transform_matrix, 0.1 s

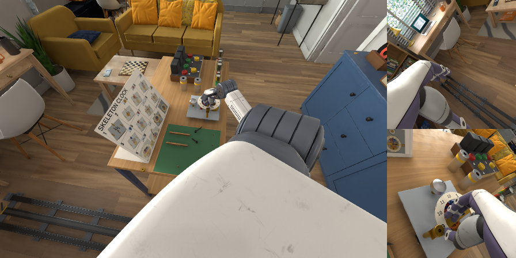R 405 -587 109, 1 0 -100, 89 -45 1, 17, tips 13 34 123, 24 65 125, 7 66 125, -10 40 66, -21 39 59. L 540 151 493, 0 0 -100, -100 0 0, 96, tips 15 12 123, 21 -106 124, 4 -106 125, -13 -107 122, -28 -104 102. Base. Head -52 55. Camera 95 -57 738, 36 -45 -82, -78 -62 0
right matrix: 0.455 0.891 0.005 0.405 0.891 -0.455 -0.004 -0.587 -0.001 0.006 -1.000 0.109; gripper: 0.017; thumb: 0.013 0.034 0.123; index: 0.024 0.065 0.125; middle: 0.007 0.066 0.125; ring: -0.010 0.040 0.066; little: -0.021 0.039 0.059
left matrix: 0.000 -1.000 -0.001 0.540 -1.000 0.000 0.000 0.151 0.000 0.001 -1.000 0.493; gripper: 0.096; thumb: 0.015 0.012 0.123; index: 0.021 -0.106 0.124; middle: 0.004 -0.106 0.125; ring: -0.013 -0.107 0.122; little: -0.028 -0.104 0.102
base: 0.000 0.000 0.000
head: -0.901 0.959

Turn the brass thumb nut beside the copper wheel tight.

right matrix: 0.455 0.891 0.003 0.397 0.891 -0.455 0.000 -0.575 0.001 0.003 -1.000 0.108; gripper: 0.023; thumb: 0.015 0.027 0.124; little: -0.022 0.040 0.059
left matrix: 0.000 -1.000 0.000 0.539 -1.000 0.000 0.000 0.151 0.000 0.000 -1.000 0.493
